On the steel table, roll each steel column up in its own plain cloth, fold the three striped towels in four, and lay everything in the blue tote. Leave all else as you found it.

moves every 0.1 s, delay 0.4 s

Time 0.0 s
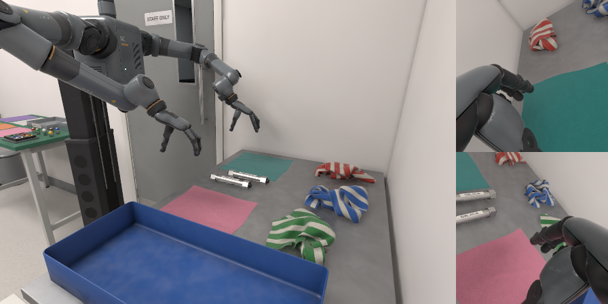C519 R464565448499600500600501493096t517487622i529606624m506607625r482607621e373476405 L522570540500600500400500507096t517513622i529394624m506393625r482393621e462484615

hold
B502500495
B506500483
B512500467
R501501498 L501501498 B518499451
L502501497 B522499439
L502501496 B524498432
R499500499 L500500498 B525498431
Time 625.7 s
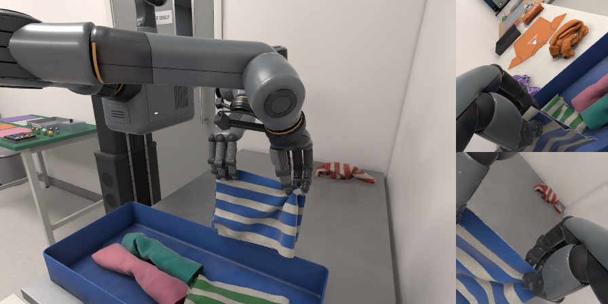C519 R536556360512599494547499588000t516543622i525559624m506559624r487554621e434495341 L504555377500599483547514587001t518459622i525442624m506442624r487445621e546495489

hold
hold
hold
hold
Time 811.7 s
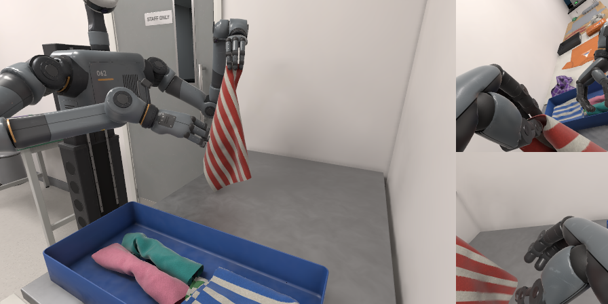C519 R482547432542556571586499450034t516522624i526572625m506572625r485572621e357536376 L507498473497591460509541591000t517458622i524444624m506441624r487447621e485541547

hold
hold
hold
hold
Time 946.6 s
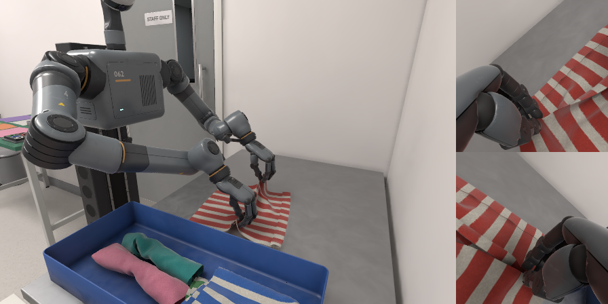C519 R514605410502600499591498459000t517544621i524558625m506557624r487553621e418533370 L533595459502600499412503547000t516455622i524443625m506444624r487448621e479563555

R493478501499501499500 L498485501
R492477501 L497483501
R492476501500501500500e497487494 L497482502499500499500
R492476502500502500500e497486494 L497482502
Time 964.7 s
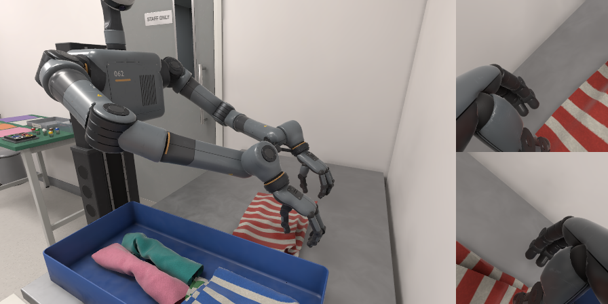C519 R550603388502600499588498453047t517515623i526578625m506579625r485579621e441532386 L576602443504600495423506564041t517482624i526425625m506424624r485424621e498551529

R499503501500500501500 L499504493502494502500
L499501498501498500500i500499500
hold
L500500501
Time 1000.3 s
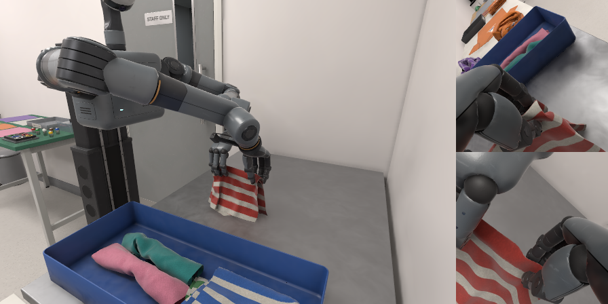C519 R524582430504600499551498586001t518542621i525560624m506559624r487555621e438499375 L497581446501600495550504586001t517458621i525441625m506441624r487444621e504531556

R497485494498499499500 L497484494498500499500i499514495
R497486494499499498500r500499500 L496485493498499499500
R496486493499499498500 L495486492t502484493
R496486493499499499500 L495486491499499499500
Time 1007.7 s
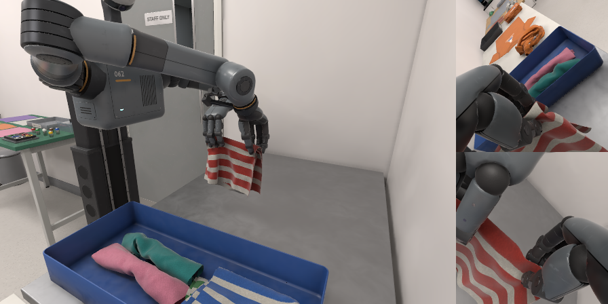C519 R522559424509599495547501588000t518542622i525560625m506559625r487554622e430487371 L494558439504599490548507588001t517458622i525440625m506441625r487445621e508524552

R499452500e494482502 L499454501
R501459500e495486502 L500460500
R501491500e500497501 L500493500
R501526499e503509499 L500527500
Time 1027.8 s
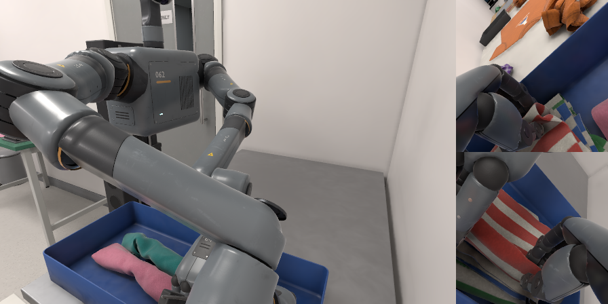C519 R518602317510599490548503588005t517538623i525559625m506560624r486559621e439511338 L490601332501599484548514587006t517463623i525441625m506440624r486440621e512529445

hold
Rr500502500 Lt500501500
hold
Rt500498500i500503500m500502500r500503500 Lt500502500i500498500m500498500r500498500
hold
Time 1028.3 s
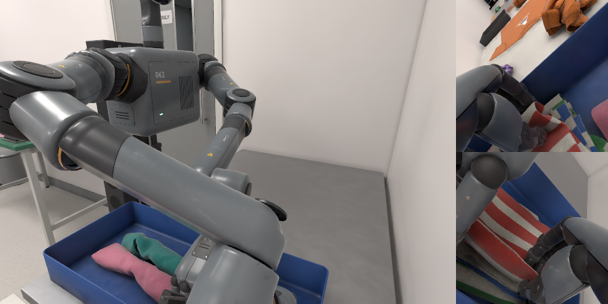C519 R518602317510599490548503588016t517531624i525563625m506563625r486563621e439511338 L490601332501599484548514587015t517469624i525437625m506437624r486437621e512529444

Rt500498500i500502500 Lt500502500i500498500m500498500
hold
Rt500497500i500502500m500503500r500502500 Lt500502500i500498500m500498500r500498500
Lt500503500i500498500m500498500
R500499499m500502500 Li500498500m500498500
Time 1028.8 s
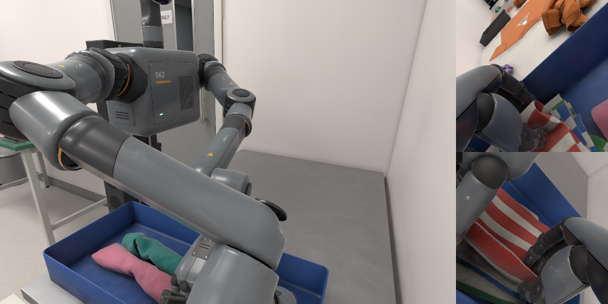C519 R518602317510599490548503588020t517528624i525566625m506565625r486566621e439511338 L490601332501599484548514587020t517472624i525435625m506435625r486434621e512529444

hold
R500500500t500498500i500502500m500502500r500503500 Lt500502500i500498500m500498500r500498500
Li500498500m500498500r500497500
Rt500498500i500502500 Li500498500m500498500
hold
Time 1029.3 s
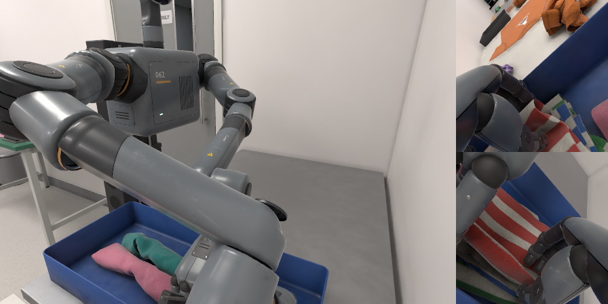C519 R518602317510599490548503588025t517526624i525567625m506568625r486568621e439511338 L490601332501599484548514587025t517474624i525433625m506433625r486433621e512529444

Rt500497500i500503500m500502500r500502500 Lt500502500i500498500m500498500r500499500
Lt500503500i500498500m500497500r500498500
Rm500502500 Li500498500m500498500
hold
R500499500 L499499499
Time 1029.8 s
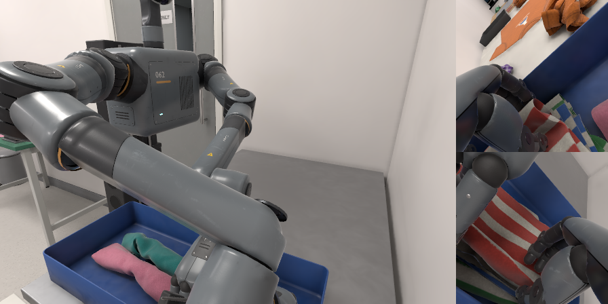C519 R518602317510599490548503588029t517524624i526570625m506570625r485571621e439511338 L490601332501599484548514587029t516476624i526430625m506430625r485430621e512529444

R499496499 L499496498
R498493498t500499500m500501500r500501500 L499493498i500499500m500499500r500499500e501494498
R498492497 L499492498499500500500e502493498
R499492497i500501500 L498493498499500501500t500501500e501495499
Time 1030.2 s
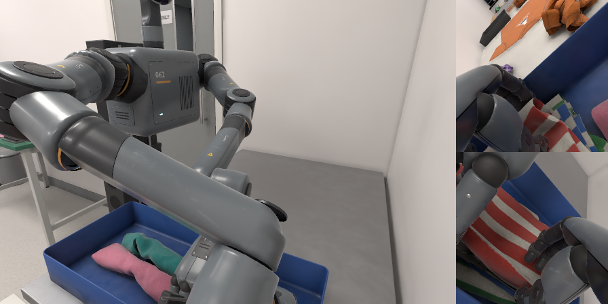C519 R518602317510599490548503588034t517522624i526572625m506572625r485572621e439511338 L490601332501599484548514587034t516478624i526428625m506428625r485428621e512529444

R499493497 L498493498
R499492498t500499500i500502500m500501500r500501500 L499491497t500502500i500499500m500499500r500499500
R499487498i500501500 L499487498499500500500
R498483498501499500500t500498500i500502500m500502500r500502500 L499483499t501502500i500498500m500498500r500498500
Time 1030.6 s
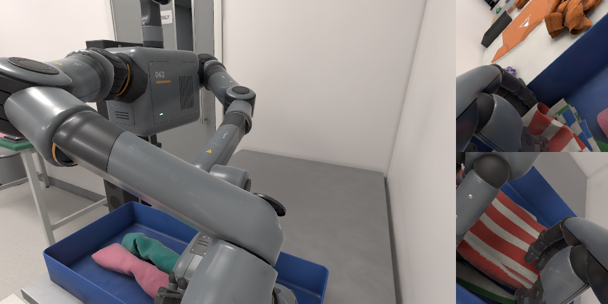C519 R517599316511599490548503588035t516521624i526572625m506573625r485573621e438510337 L489598331501599483548514587035t516478624i526427625m506427625r485427621e512527444

R499481499 L500481499499500501500e509486500
R499480500501500499500t500497500i500502500m500502500r500502500e496488499 L499480500499501501500t500502500i500498500m500498500r500498500e509481499
R501477504 L500477505e516480504
R502474508501500500500t500498500i500502500m500502500r500502500 L501474510t500502500i500498500m500498500r500498500e522480510
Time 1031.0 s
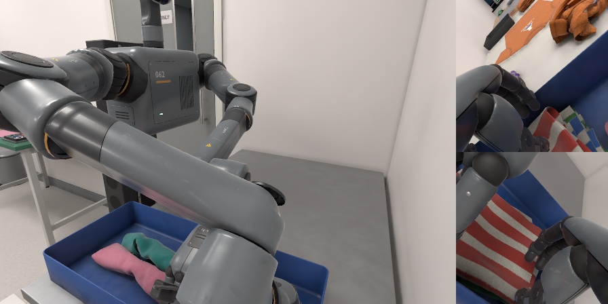C519 R517593315511599491548503588037t516520623i526574625m506574625r485574621e436507337 L489592330500598482548516587038t516480624i526426625m506426625r485426621e514524444

R503473512 L501473513e522481511
R503472512t501498500i500502500m500502500r500502500 L501473514t500502500i500498500m500498500r500498500e520481511
R502473512501500500500 L500473513t500502500
R502476510 L500476511
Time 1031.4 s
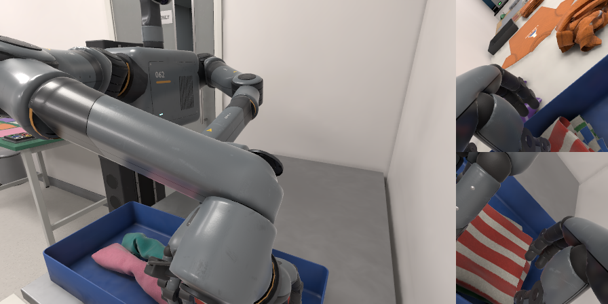C519 R517584316512599492547501588042t516518623i526576625m506576625r485576621e433502337 L489583332500598481548517586041t517482624i526424625m506424625r485424621e521515445

R501486505t500499500 L500486506
L500496502
hold
hold
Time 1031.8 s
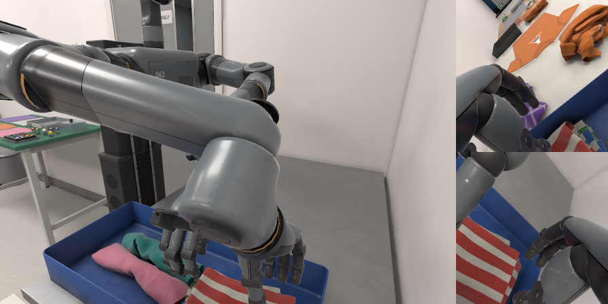C519 R518572321512599493548500588045t517516623i526578625m506578625r485578621e430496337 L489571337500598481548517586045t517484624i526423625m506422625r485422621e528508450

hold
hold
L499499501
R500499501
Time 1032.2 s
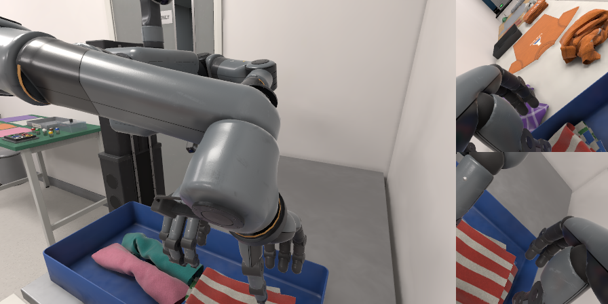C519 R518571322512599494547500588046t517516624i526578625m506578625r485578621e430496337 L489570338499598481548517586045t517484624i526422625m506422625r485422621e529507450

hold
hold
R499499500500501499500 L501498502
R496494502501506500500t500498500i500502500m500502499r500502500 L506492511501499500500t500502500i500498500m500498500r500498500
R494488504501511501500r500503500 L511486521502499500500
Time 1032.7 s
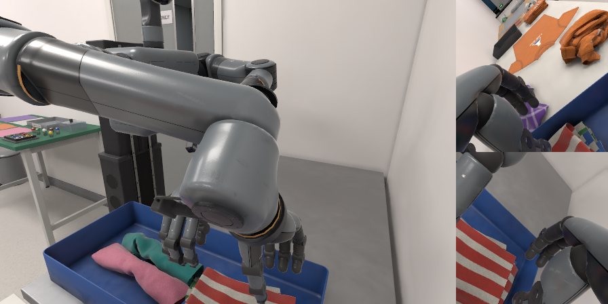C519 R518571322512599494547500588046t517516624i526578625m506578625r485578621e429496337 L489570338499598481548517586045t517484624i526422625m506422625r485422621e529507450

R493484505501514501500t500496500i500504500m500504500r500504500 L514483527503499499500t500504500i500496500m500496500r500496500
R492484506501515502500t500498500i500502500m500502500 L515483528503499499500t500502500i500498500m500498500r500498500e520483522
R491485505501515502500t500496500i500504500m500504500r500503500 L515484527503499500500t500504500i500496500m500496500r500496500e518483522
R491487505502515501500t500498500i500502500m500502500 L515486527504499500500t500502500i500498500m500498500r500498500
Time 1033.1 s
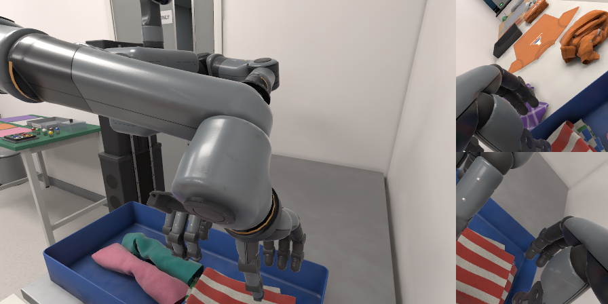C519 R517570322511599494553499585047t517515624i526579625m506579624r485579621e428495337 L490568341500598482547516587047t517485624i526422625m506421625r485421621e531506452

R491488505502515501500t500496500i500504500m500504500r500504500 L515486527504499500500t500504500i500496500m500496500r500496500
R490488506501515501500t500498500i500502500m500502500r500502500 L515487527503499499500i500498500m500498500
R490488506501514501500t500496500i500504500m500504500r500504500 L515487527503499499500t500505500i500496500m500496500r500496500
R490489506501514501500t500498500i500502500m500502500r500502500 L515488528504499500500t500503500
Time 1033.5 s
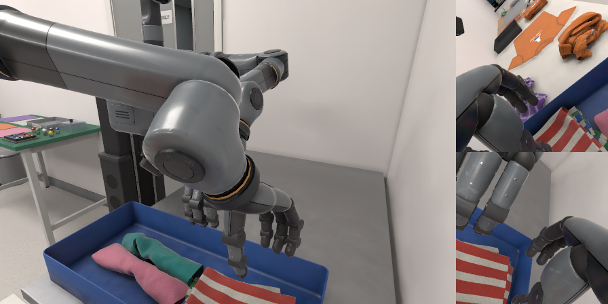C519 R513562324507600493572500569055t517511624i527583625m506583624r484583621e417488339 L498560354501599487546512588055t517489624i527417625m506417625r484417621e541498464

R490490506502514501500t500496500i500504500m500504500r500504500 L515489527503499500500t500504500i500496500m500496500r500496500e510486526
R489490506502514501500i500502500m500502500r500502500 L516490527503498500500t500503500i500497500m500497500
R488491507501514501500t500496500i500504500m500504500r500504500 L517490527503498501500t500504500i500496500m500497500r500497500
R488491508501514500500i500502500m500502500r500502500 L517490527502499501500t500504500i500496500m500496500r500497500
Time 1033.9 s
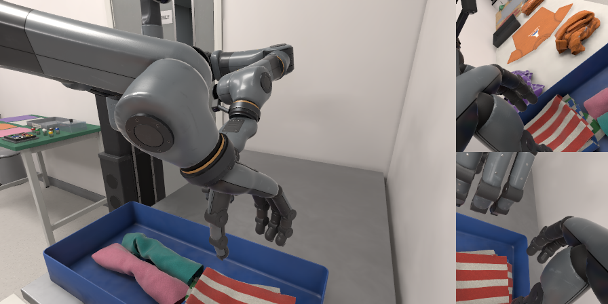C519 R509558326504600494584500554061t517508624i527586625m506586624r484586621e410485341 L503555365502599490545508589062t517493624i527414625m506414625r484414621e546495472

R487491509502514500500t500496500i500504500m500504500r500504500 L518491527502499500500r500497500
R487491508502513501500i500502500m500502500 L518492527503499500500t500504500i500497500m500496500r500496500
R486492508501513501500t500496500i500503500m500504500r500504500 L518492527503498501500
R486493508501514500500i500502500 L519493526502498501500t500503500i500497500m500497500r500496499e502493527
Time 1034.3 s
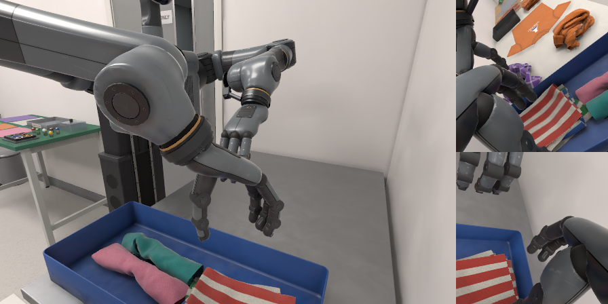C519 R504554329502600495594500535069t517504624i527589625m506590624r484590621e401483345 L510551377501600494542505590070t516496624i527410625m506410625r484410621e550490483

R485494509502514500500t500497500i500504500m500504500r500503500 L519493526502499500500
R485494510502514501500t500498500 L519493527503499500500t501503500i500496500m500497500r500497500
R485494510502514501500t500497500i500503500m500503500r500503500 L520494527503498500500r500498500
R486495510501513500500i500502500e483497516 L519495524502498501500
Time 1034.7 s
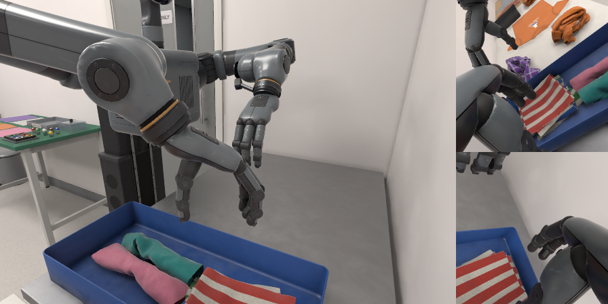C519 R499550333501600497599500515076t517500624i528593625m506593624r483594622e393480350 L518547389500600496540503592078t516501624i528407625m506406625r483406622e552488496

R491497506501508500500 L512498515
L504499505501500500500
hold
hold
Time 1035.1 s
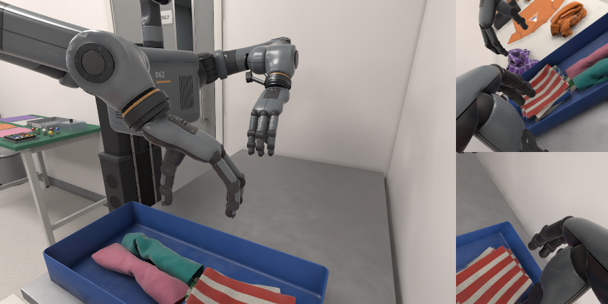C519 R491547338500600500600500491084t516496624i528597625m506597624r483597622e383477359 L527544402500600500538501593085t517504624i528402625m506403625r483403621e552486511

R500500500
hold
hold
R499499501
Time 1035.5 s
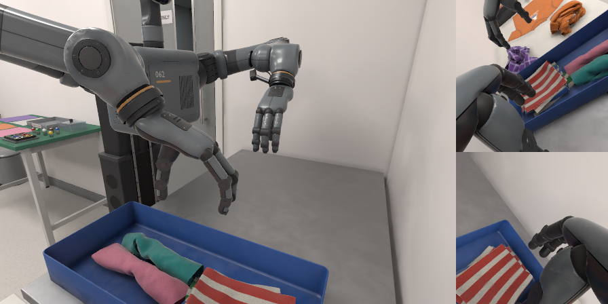C519 R491547338500600501599500489085t516496624i528597625m506597624r483597622e382477360 L528544403500600500538500593085t517504624i528402625m506403625r483403621e551486513

hold
hold
R500500500
hold
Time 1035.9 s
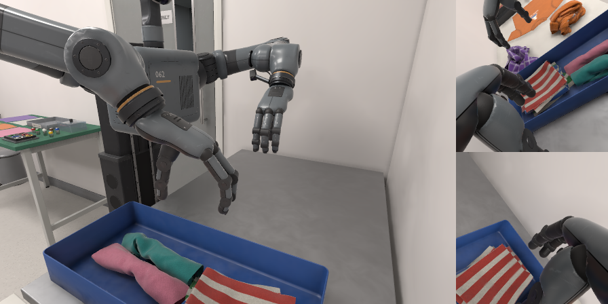C519 R490547338500600500599500489085t516496624i528597625m506597624r483597622e382477360 L528544403500600500538500593085t517504624i528402625m506403625r483403621e552486512

hold
hold
hold
hold
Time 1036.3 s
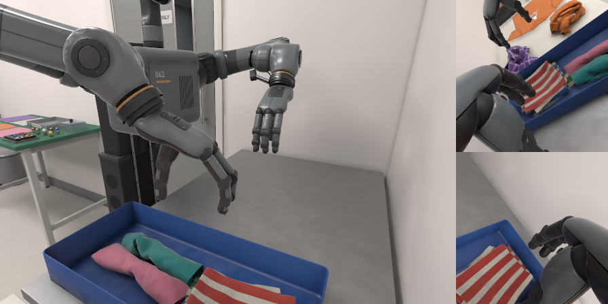C519 R490547338500600501599500489085t516496624i528597625m506597624r483597622e382477360 L528544403500600500538500593085t517504624i528402625m506403625r483403621e552486512

hold
hold
hold
hold
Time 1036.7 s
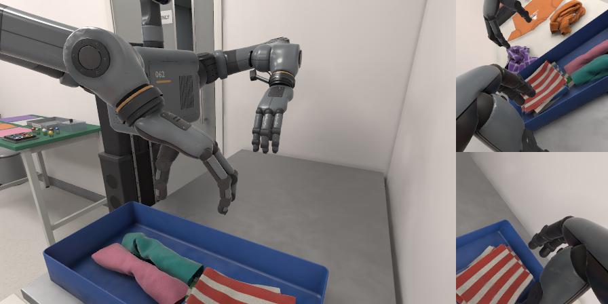C519 R490547338500600501599500489085t516496624i528597625m506597624r483597622e382477360 L528544403500600500538500593085t517504624i528402625m506403625r483403621e552486512

done
